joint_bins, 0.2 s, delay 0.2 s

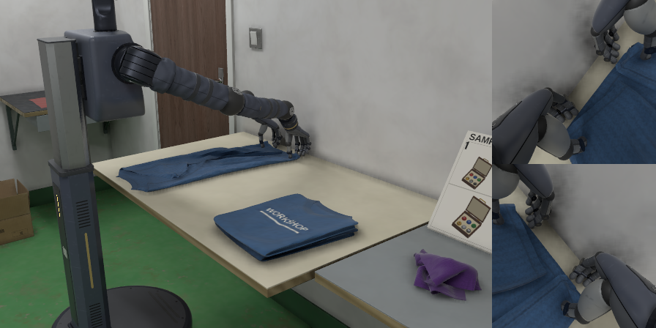R joints 63 5 -64 27 58 -42 -1, 738 -108 817, -5 -2 -100, 94 34 -6, 40, tips 15 20 124, 21 74 126, 4 74 125, -12 75 122, -28 77 109. L joints 65 -1 -70 22 59 -40 5, 733 57 817, -5 2 -100, -94 33 6, 40, tips 15 -20 124, 21 -74 126, 4 -74 126, -13 -75 122, -27 -76 109. Torso joints 746. Base. Camera -553 -1759 1489, 51 80 -32, 84 -55 -2

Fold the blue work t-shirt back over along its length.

128 127 128 127 128 129 127 107 128 128 128 128 128 128 128 128 128 128 128 128 128 128 128 128 128 128 127 128 128 128 108 128 129 128 129 128 127 128 128 128 128 128 128 128 128 128 128 128 128 128
